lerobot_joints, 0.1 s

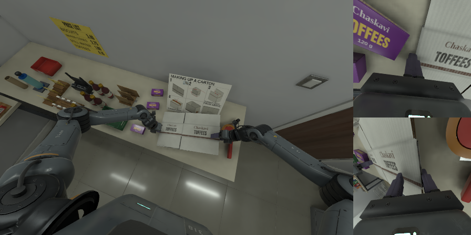R joints 70 42 -111 83 -38 16 -58, 456 -171 111, -9 51 -86, 14 -85 -51, 48. L joints 44 45 -87 86 -49 -21 -52, 388 231 14, 2 -16 -99, 17 -97 16, 0. Torso joints 612. Base. Camera 213 19 899, 34 12 -93, 34 -94 0
{"right_j1.pos": 70.2, "right_j2.pos": 41.8, "right_j3.pos": -111.0, "right_j4.pos": 83.0, "right_j5.pos": -38.3, "right_j6.pos": 16.0, "right_j7.pos": -58.1, "right_grip.pos": 51, "left_j1.pos": 43.9, "left_j2.pos": 44.9, "left_j3.pos": -87.1, "left_j4.pos": 86.0, "left_j5.pos": -48.5, "left_j6.pos": -21.2, "left_j7.pos": -51.8, "left_grip.pos": 0, "t1.pos": 611.9, "forward.pos": 0.0, "left.pos": 0.0, "turn_left.pos": 0.0}

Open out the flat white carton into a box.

{"right_j1.pos": 69.8, "right_j2.pos": 41.7, "right_j3.pos": -110.4, "right_j4.pos": 84.3, "right_j5.pos": -37.7, "right_j6.pos": 15.3, "right_j7.pos": -57.3, "right_grip.pos": 68, "left_j1.pos": 43.6, "left_j2.pos": 44.5, "left_j3.pos": -87.1, "left_j4.pos": 85.8, "left_j5.pos": -47.7, "left_j6.pos": -20.8, "left_j7.pos": -52.2, "left_grip.pos": 0, "t1.pos": 611.7, "forward.pos": -0.2, "left.pos": 0.0, "turn_left.pos": 0.0}
